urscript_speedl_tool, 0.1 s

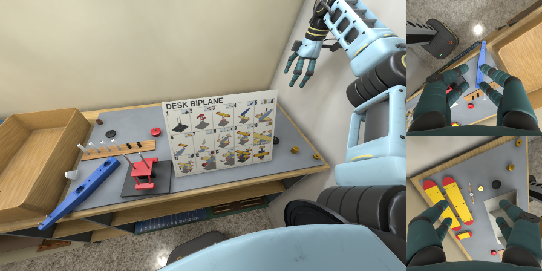R 363 291 545, -1 100 0, -16 0 -99, 86, tips 19 -52 131, 19 51 131, -19 50 132, -19 -51 131. L -442 285 85, 0 100 0, -91 0 42, 19, tips 19 18 131, 19 -18 131, -19 -18 131, -19 18 131. Base. Head -21 50. Camera 574, 0 77 64, 100 0 0

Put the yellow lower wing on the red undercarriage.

speedl(in_tool([0.000, 0.000, 0.000, 0.00, 0.00, 0.00]), a=5) # right
rq_move(59) # right
set_thumb([0.000, 0.000, 0.000]) # right
set_index([0.000, 0.000, 0.000]) # right
set_middle([0.000, 0.000, 0.000]) # right
set_ring([0.000, 0.000, 0.000]) # right
speedl(in_tool([0.000, 0.000, 0.000, 0.00, 0.00, 0.00]), a=5) # left
rq_move(211) # left
set_thumb([0.000, 0.000, 0.000]) # left
set_index([0.000, 0.000, 0.000]) # left
set_middle([0.000, 0.000, 0.000]) # left
set_ring([0.000, 0.000, 0.000]) # left
set_base([-0.102, -0.267, 0.49])
set_head([0.00, 0.00])
